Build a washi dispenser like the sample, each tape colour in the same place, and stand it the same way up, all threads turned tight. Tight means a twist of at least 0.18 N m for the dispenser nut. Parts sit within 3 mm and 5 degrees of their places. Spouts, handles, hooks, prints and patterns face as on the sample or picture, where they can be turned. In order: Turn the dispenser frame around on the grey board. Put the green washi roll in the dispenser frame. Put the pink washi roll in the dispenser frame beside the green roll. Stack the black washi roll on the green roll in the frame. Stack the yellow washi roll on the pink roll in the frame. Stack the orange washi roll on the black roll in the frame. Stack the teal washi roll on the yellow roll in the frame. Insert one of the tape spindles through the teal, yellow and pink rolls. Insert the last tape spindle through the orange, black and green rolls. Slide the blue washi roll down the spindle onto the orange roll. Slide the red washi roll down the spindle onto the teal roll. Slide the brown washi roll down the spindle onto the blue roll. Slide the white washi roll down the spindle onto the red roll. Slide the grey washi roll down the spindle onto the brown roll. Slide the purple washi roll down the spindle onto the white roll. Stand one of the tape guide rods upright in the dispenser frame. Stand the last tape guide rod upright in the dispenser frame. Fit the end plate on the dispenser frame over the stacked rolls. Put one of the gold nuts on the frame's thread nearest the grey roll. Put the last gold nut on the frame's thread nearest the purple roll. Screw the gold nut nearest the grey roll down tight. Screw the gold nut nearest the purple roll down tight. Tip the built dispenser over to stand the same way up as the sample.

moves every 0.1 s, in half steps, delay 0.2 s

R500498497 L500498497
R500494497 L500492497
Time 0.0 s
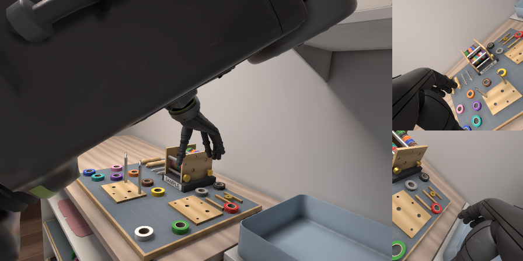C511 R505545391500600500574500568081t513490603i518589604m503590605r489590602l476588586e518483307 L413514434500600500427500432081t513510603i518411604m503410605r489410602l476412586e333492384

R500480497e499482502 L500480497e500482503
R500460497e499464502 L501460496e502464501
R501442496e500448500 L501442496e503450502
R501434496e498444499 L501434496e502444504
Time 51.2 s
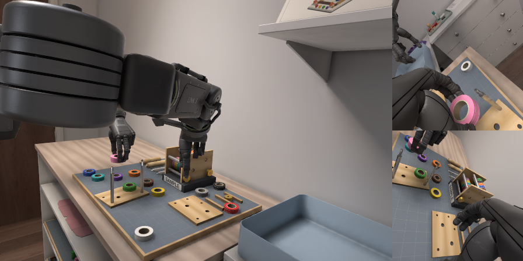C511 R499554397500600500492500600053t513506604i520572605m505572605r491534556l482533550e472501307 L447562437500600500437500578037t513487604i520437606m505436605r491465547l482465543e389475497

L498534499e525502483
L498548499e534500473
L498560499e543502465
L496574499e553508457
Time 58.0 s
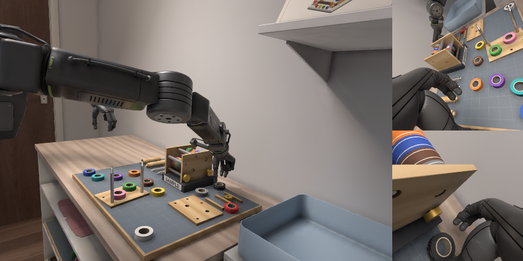C511 R529586469500600500551500586053t513506604i520572605m505572605r491534556l482533550e488512386 L413554502500600500404500528053t513494605i520429605m505428605r492466555l482467550e319492510

hold
R501498496 L501498496
hold
L501498496
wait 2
R498508496
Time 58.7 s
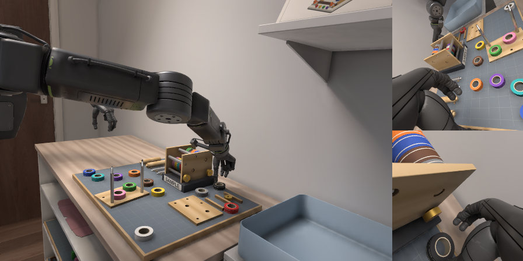C511 R529586469500600500551500586053t513506604i520572605m505572605r491534556l482533550e488512386 L413554501500600500404500528053t513494605i520429605m505428605r492466555l482467550e319492510

R496518495
R496532495
R496540495
R498536496
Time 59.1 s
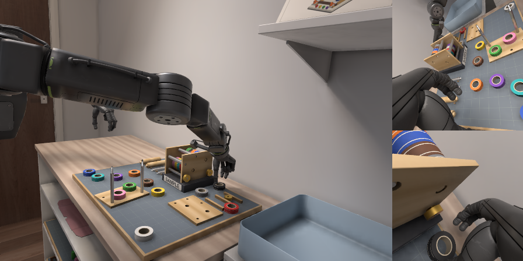C511 R529588469500600500551500586053t513506604i520572605m505572605r491534556l482533550e488514387 L413554501500600500404500528053t513494605i520429605m505428605r492466555l482467550e319492510

R498524496
R498512496501500498500
hold
hold
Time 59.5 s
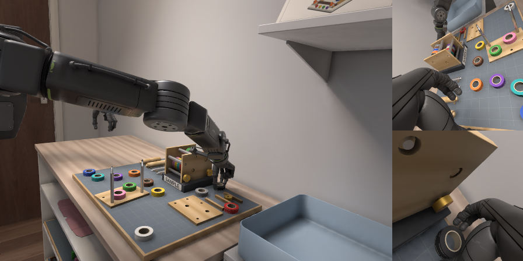C511 R529593468500600500551500586053t513506604i520572605m505572605r491534556l482533550e487517388 L413554501500600500404500528053t513494605i520429605m505428605r492466555l482467550e319492510

hold
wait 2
Rt500503500i500497500m500497500
Rt500506500i500495500m500495500
Ri500495500m500495500
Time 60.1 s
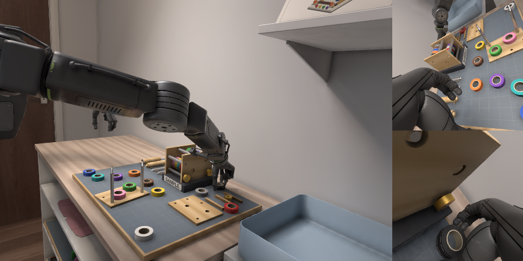C511 R529594468500600500551500586052t513507604i520571605m505571605r491534556l482533550e487517388 L413554501500600500404500528053t513494605i520429605m505428605r492466555l482467550e319492510

Rt500505500i500495500m500495500
Rt500504500i500495500m500495500
Rt500504500i500495500m500495500
Rt499500500i500499500m500499500
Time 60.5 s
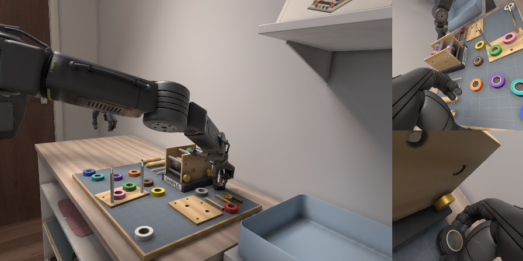C511 R529594468500600500551500586040t513512604i520565605m505565605r491534556l482533550e487517388 L413554501500600500404500528053t513494605i520429605m505428605r492466555l482467550e319492510

Rt500506499i499499499m500498499r500500499
Rt501511499i499497500m500496499r500500497l501500498
Rt501513498i499495499m500495498
Rm500494498
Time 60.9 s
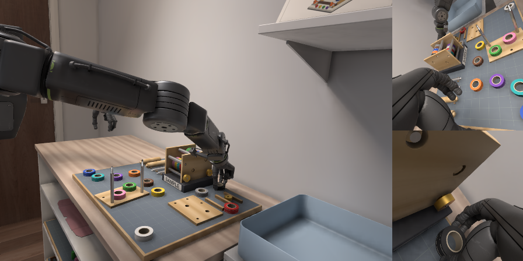C511 R529594468500600500551500586039t513513604i520565605m505564605r491534554l482533550e487517388 L413554501500600500404500528053t513494605i520429605m505428605r492466555l482467550e319492510

R496486495t501512498i500493499m500493498r500500498l501500498
R491472491r500500498
R475450477500496500500r500500498l501500498e523450462
R453432459500494500500e533432437
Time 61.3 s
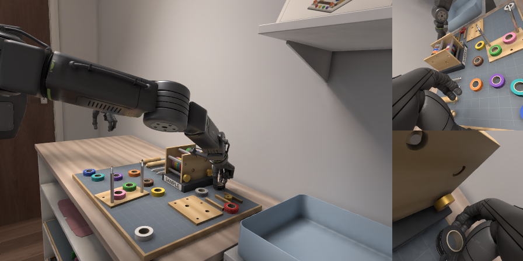C511 R528592468500600500551500586037t513514604i520564605m505564605r491534552l483533547e487516387 L413554501500600500404500528053t513494605i520429605m505428605r492466555l482467550e319492510

R432420441500490500500r500500498l500500498e533416413
R417412427500488500500
R409408421499486502500
R404406421500486503500r500501498l500501499
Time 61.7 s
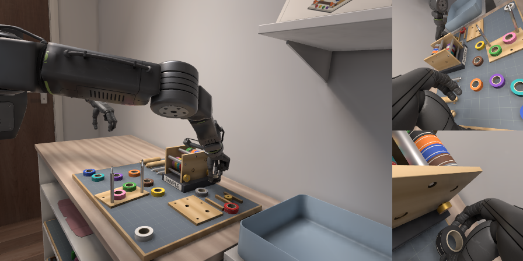C511 R520581461501600500547499588037t513514604i520564605m505564605r492533550l482533545e492504374 L413554501500600500404500528053t513494605i520429605m505428605r492466555l482467550e319492510

R399410424500486503500
R393414432499486502500
R381422443499484502500e494462429
R371434456499482502500e494468451
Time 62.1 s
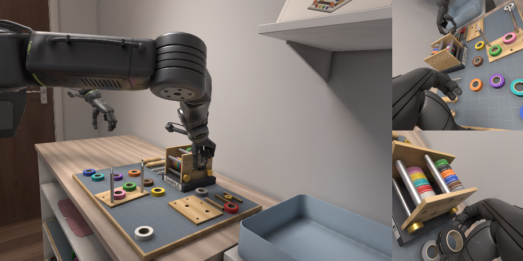C511 R505567449501600501541499591037t513514604i520564605m505564605r492534548l482534544e494496357 L413554501500600500404500528053t513494605i520429605m505428605r492466555l482467550e319492510

R361450473499482502500r500501499l500501499e496476482
R354466493499482502500e500484510
R352480514499480502500e502492548
R351490528499482502500e503496574
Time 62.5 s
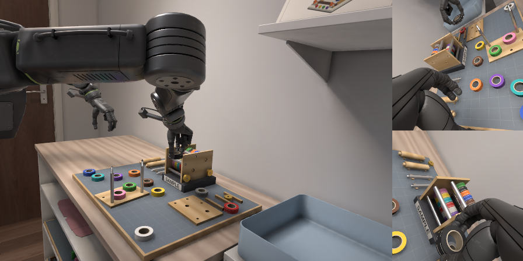C511 R484558444501600501532499595037t513514604i520564605m505564605r492535547l482535543e493492352 L413554501500600500404500528053t513494605i520429605m505428605r492466555l482467550e319492510

R357496534499482502500e500500592
R365502536499484502500e497504599
R390518529500486503500e496518584
R420534521e494526570
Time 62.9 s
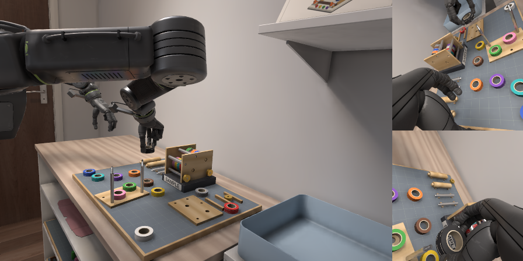C511 R462557450501600500523500597037t513514604i520564605m505564605r492535547l482535543e493491364 L413554501500600500404500528053t513494605i520429605m505428605r492466555l482467550e319492510

R453532510502494501500e495524544
R478520504e498518520
Re499506509
hold
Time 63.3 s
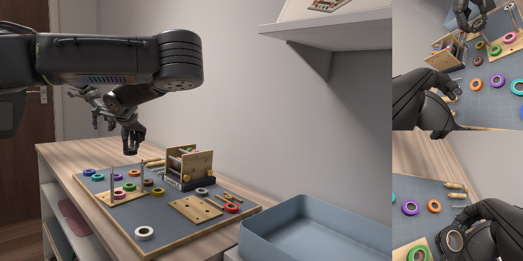C511 R452561453500600500519500598037t513514604i520564605m505564605r492535547l482535543e493495373 L413554502500600500404500528053t513494605i520429605m505428605r492466555l482467550e319492510

hold
hold
R500506497
R500512497
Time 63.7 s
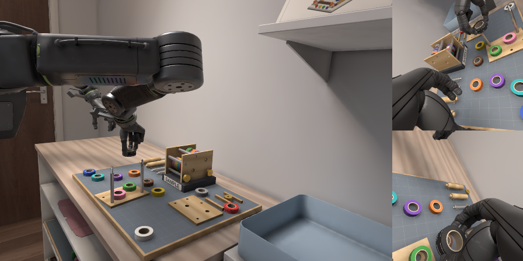C511 R451562453500600500519500598037t513514604i520564605m505564605r492535547l482535543e493495373 L413554501500600500404500528053t513494605i520429605m505428605r492466555l482467550e319492510

R501524496
R501536496
R501554496
R500570497
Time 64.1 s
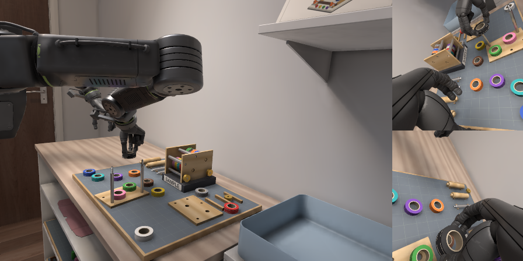C511 R451565453500600500519500598037t513514604i520564605m505564605r492535547l482535543e493497373 L413554501500600500404500528053t513494605i520429605m505428605r492466555l482467550e319492510

R498586496
R498594496e493562513
R498586496
R500570497
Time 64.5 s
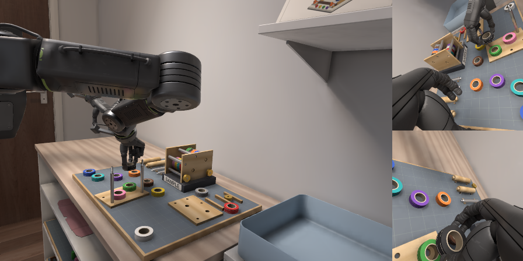C511 R451577452500600500519500598037t513514604i520564605m505564605r492535547l482535543e492506375 L413554501500600500404500528053t513494605i520429605m505428605r492466555l482467550e319492510

R498548499
R498530499
R500516497
hold
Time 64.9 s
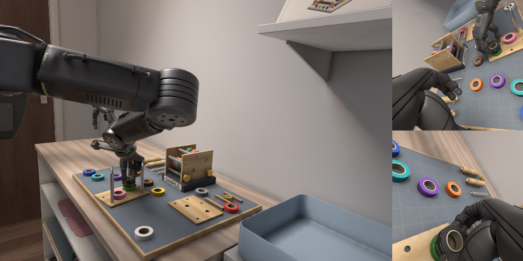C511 R451587453500600500519500598037t513514604i520564605m505564605r492535547l482535543e491512376 L413554501500600500404500528053t513494605i520429605m505428605r492466555l482467550e319492510

R500502497
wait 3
Rt501509499i499495500m500495500r500501500
Rt500503500i500498500m500498500
Rt500499500i500501500m500501500r500499500
Rt500499500i500501500r500499500
Rt500499500i500502500m500502500
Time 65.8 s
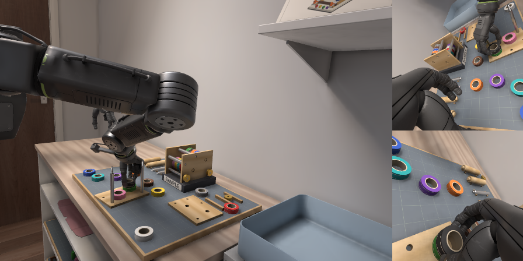C511 R451588452500600500519500598039t513513605i520564605m505564606r492536547l482535543e491513376 L413554501500600500404500528053t513494605i520429605m505428605r492466555l482467550e319492510

Rt500498500i500503500m500503500
Rt500494500i500506500m500506500r500500501l500500501
Rt500495500i500506500r500498502l501498502
Rr500499505l500499504
Rl500499503
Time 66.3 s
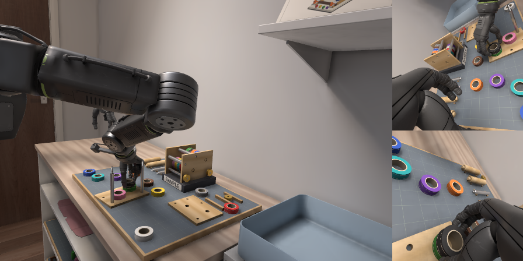C511 R451588452500600500519500598050t513508605i521570606m505570605r492534548l482534544e491513376 L413554501500600500404500528053t513494605i520429605m505428605r492466555l482467550e319492510

R500496497m500501500r500500503
R500484497i499500500r500500502l500500501
R500470497r500500502l500500501
R500450497l500500501
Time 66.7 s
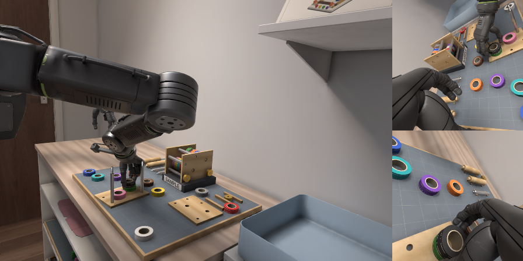C511 R451588452500600500519500598053t513507605i520572605m505572605r492534553l482533547e491513376 L413554501500600500404500528053t513494605i520429605m505428605r492466555l482467550e319492510

R501432498r500500502l501500503e507448497
R501414498500498500500
R507402497500496500500
R518396496500488500500
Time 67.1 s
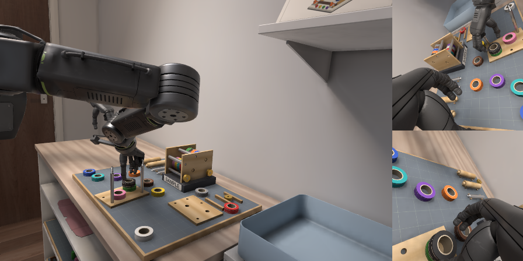C511 R451578452500600500519500598053t513507605i520572605m505572605r492534555l482533550e492506375 L413554501500600500404500528053t513494605i520429605m505428605r492466555l482467550e319492510

R535396493500478500500
R553408492499468502500
R567428489499460502500
R575462488499454502500
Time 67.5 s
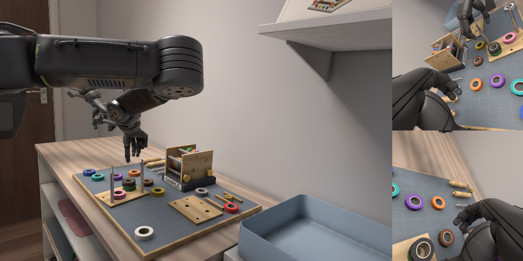C511 R456563452500600500509500600053t513507605i520572605m505572605r492534555l482533550e493494369 L413554501500600500404500528053t513494605i520429605m505428605r492466555l482467550e319492510

R579498490500452500500
R579538490503454500500e500498483
R573568491503458500500
R557590492503466500500
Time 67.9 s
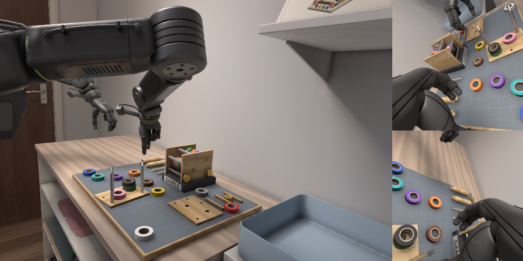C511 R468560450499600499484501599053t513507605i520572605m505572605r492534555l482533550e493488362 L413554501500600500404500528053t513494605i520429605m505428605r492466555l482467550e319492510

R542602493501476498500
R524602495501486498500
R511598495e500556527
R502578497e499542522
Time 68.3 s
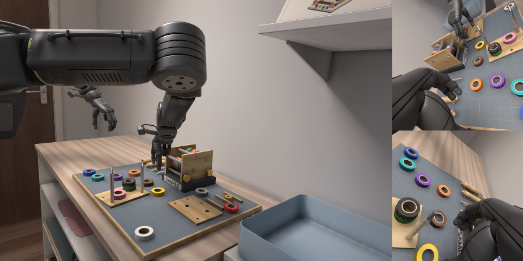C511 R476575450499600500469500595053t513507605i520572605m505572605r492534555l482533550e494496363 L413554501500600500404500528053t513494605i520429605m505428605r492466555l482467550e319492510

R498556496e499528519
R498532496
hold
hold
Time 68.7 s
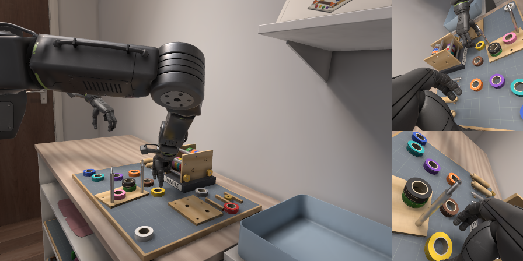C511 R476586449500600500468500595053t513507605i520572605m505572605r492534555l482533550e494502366 L413554501500600500404500528053t513494605i520429605m505428605r492466555l482467550e319492510

hold
hold
R498508499500498500500
R498518499
R498532499
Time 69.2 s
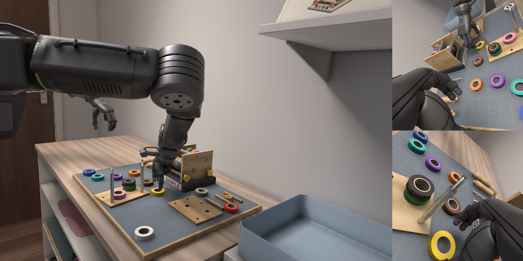C511 R476586449500600500468500595053t513507605i520572605m505572605r492534555l482533550e494502366 L413554501500600500404500528053t513494605i520429605m505428605r492466555l482467550e319492510

R500538500
R498534499
R500524500
hold
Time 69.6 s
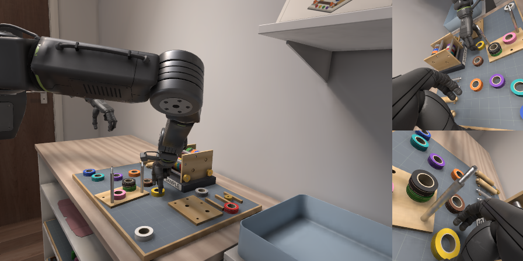C511 R476591449500600500467500594053t513507605i520572605m505572605r492534555l482533550e493506368 L413554501500600500404500528053t513494605i520429605m505428605r492466555l482467550e319492510

R498504499
hold
hold
Rt500503500i500498500m500497500
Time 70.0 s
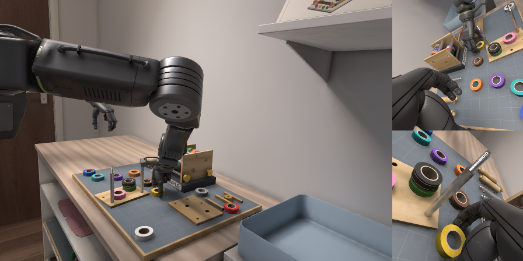C511 R476594449500600500467500594053t513507605i520572605m505572605r492534555l482533550e493507368 L413554501500600500404500528053t513494605i520429605m505428605r492466555l482467550e319492510

Rt500505500i500495500m500495500
Rm500495500
Rt500504500i500495500m500495500
Rt500504500i500495500m500495500
Rt500504500i500495500m500495500
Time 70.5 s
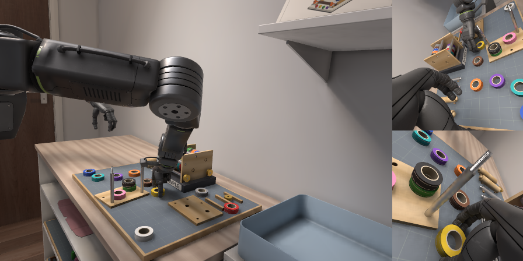C511 R476594450500600500467500594044t513511605i520567605m505567605r492534555l482533550e493507368 L413554501500600500404500528053t513494605i520429605m505428605r492466555l482467550e319492510

Rt500499500i500495500m500495500
Rt500503500i500499500m500499500
Rt500509499i500498499m500498499r500500499l500500499
Rt501515498i500496499m500497498r500500497l500500498
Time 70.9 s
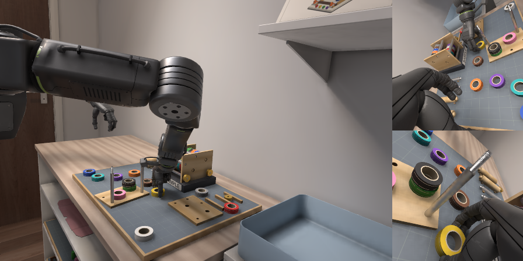C511 R476594450500600500467500594040t513511605i520563606m505563606r492534555l482533550e493507368 L413554501500600500404500528053t513494605i520429605m505428605r492466555l482467550e319492510

Rm500495498
R498490499t501513498i499493499m500493498l500500498
R498476499i499492499r500500498l501500498
R498456499r500500498e503474490
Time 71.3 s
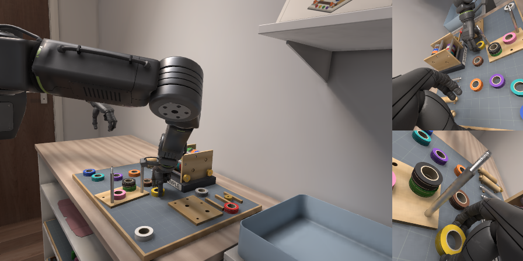C511 R476594450500600500467500594037t513514604i520564605m505564605r492534553l482533548e493507368 L413554501500600500404500528053t513494605i520429605m505428605r492466555l482467550e319492510

R497440498r500500498l500500498e503464485
R498422496e504456481
R500406497i499493499r500500498l500500498e502452477
R497396498500498500500e500446476
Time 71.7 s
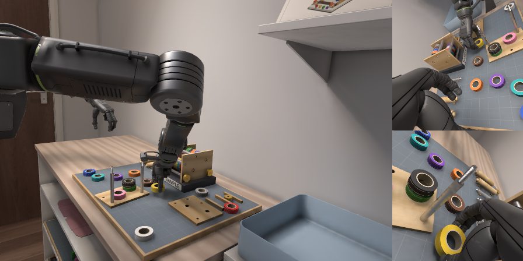C511 R476587450500600500467500594037t513514605i520564605m506563605r492533551l482533546e494502366 L413554501500600500404500528053t513494605i520429605m505428605r492466555l482467550e319492510

R491390496500496500500
R475390487500488500500r499501499l500501499
R458392479499480502500
R438398470500468500500
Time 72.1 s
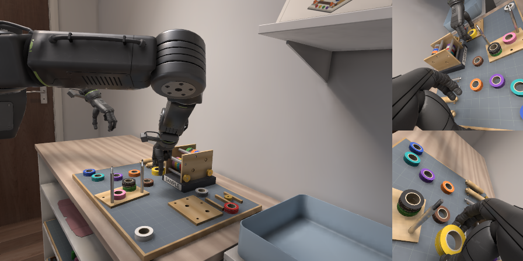C511 R476571449500600500466500594037t513514605i520564605m506563605r492533549l482533544e494493361 L413554501500600500404500528053t513494605i520429605m505428605r492466555l482467550e319492510

R421410462500460500500
R409436459500454500500m500494499r500501499l500501499e496478485
R406466456499452502500
R407508457499452502500
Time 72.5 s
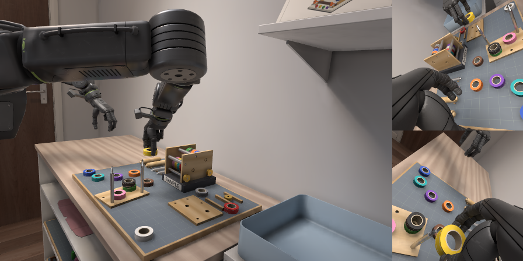C511 R466555445501600500451500587037t513514605i520564605m506563605r491534548l482534544e493488356 L413554501500600500404500528053t513494605i520429605m505428605r492466555l482467550e319492510

R414542462499454502500
R429558468499464502500
R449554475499474502500
R470534483
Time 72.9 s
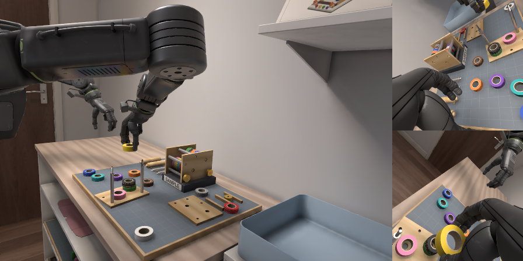C511 R452556439500600500430500572037t513514605i520564605m506563605r492535547l482535543e493490358 L413554501500600500404500528053t513494605i520429605m505428605r492466555l482467550e319492510

R484518491502492501500
R494506495
hold
hold
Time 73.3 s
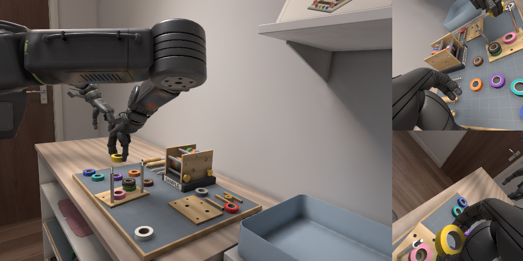C511 R447562437500600500424500565037t513514605i520564605m506563605r492535547l482535543e494493359 L413554501500600500404500528053t513494605i520429605m505428605r492466555l482467550e319492510

hold
R500504500
R500512500
R500526500e501504513
R500538500e500514517
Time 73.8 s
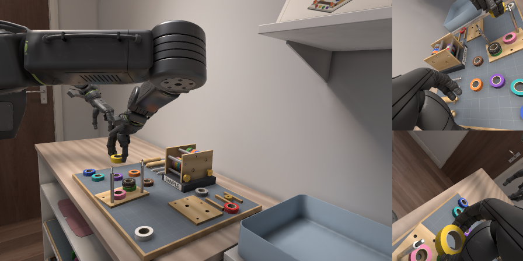C511 R447563437500600500424500565037t513514605i520564605m506563605r492535547l482535543e494494359 L413554501500600500404500528053t513494605i520429605m505428605r492466555l482467550e319492510

R501556498e500520520
R501572498r500501499e501536518
R500586497e501544523 Le502504501
R500592497
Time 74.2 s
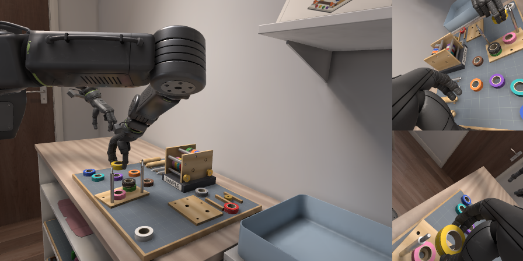C511 R448571437500600500424500565037t513514605i520564605m506563605r492535547l482535543e494496362 L413554501500600500404500528053t513494605i520429605m505428605r492466555l482467550e319492510

R498584496
R498568496
R500546497
R500528497
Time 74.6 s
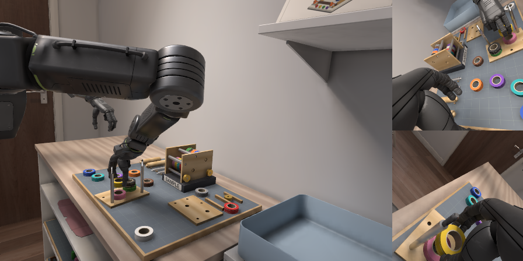C511 R448584437499600500424500565037t513514605i520564605m506563605r492536547l482535543e494504365 L413554501500600500404500528053t513494605i520429605m505428605r492466555l482467550e319493510

R498514499
R498506499
hold
hold
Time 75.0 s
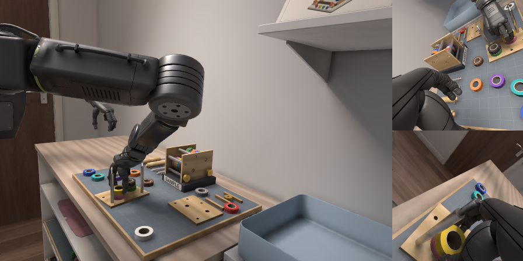C511 R448588437500600500424500565037t513514605i520564605m506563605r492536547l482535543e493506366 L413554501500600500404500528053t513494605i520429605m505428605r492466555l482467550e319493510

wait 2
Rt501506499i500496499m500497499
Rt499500500i500499500m500499500
Rt500499500i500501500m500501500
Rt500499500i500502500m500502500
Rt500499500i500503500m500503500
Rt500498500i500503500m500503500
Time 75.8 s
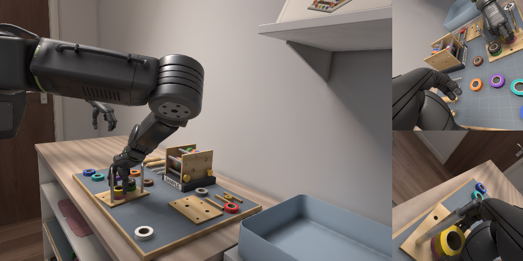C511 R448588437500600500424500565041t513511604i520565605m506565605r492536547l482535543e493506366 L413554501500600500404500528053t513494605i520429605m505428605r492466555l482467550e319493510

Rt500494500i500506500m500507500r500500502l500498502
Rt500495500r500499503l500499502
Rt500497500r500498506l500498505
Rr500500504l500500503
R500490497r500500503l500500502 L506504495
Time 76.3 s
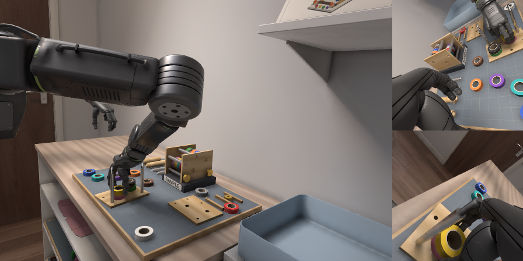C511 R448588437500600500424500565052t512507605i520571605m506571605r492535549l482534545e493506366 L413554501500600500404500528053t513494605i520429605m505428605r492466555l482467550e319493510

R504476495500502500500r500500502l501500501 L517514490500498500500
R515456486500508500500l501500501 L539532484500496500500
R534440470500516500500r500500502l500500501e501460441 L563550474500494500500e585490522
R556426454500524500500l500500501 L583568467500494500500
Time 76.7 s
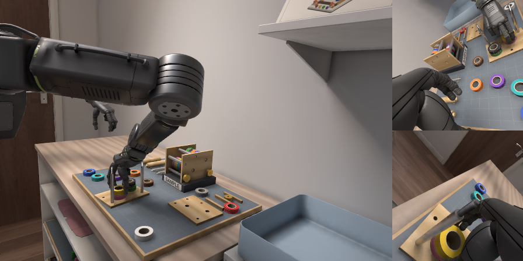C511 R448586437500600500425500566053t512506605i520572605m506572605r492534553l482533548e494505364 L415555501500600500404500527053t513494605i520429605m505428605r492466555l482467550e322493511

R573416440500532500500r500500501l500500501 L594576462500492500500
R582412431500536500500 L599582458500492500500
R586410429498540499500 L601584457500492500500
R587410427498540499500l500500501 L597586459501492498500
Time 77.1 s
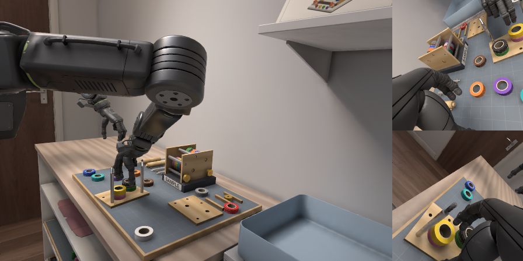C511 R457575430500600500434500575053t512506605i520572605m506572605r492534555l482533549e493498347 L428566497499600500403499524053t513494605i520429605m505428605r492466555l482467550e341493515

R587410427498540499500 L590586464
R588412426500540500500 L573578471501494498500
R592418424499542502500 L548562478
R596432422499544502500 L527540487
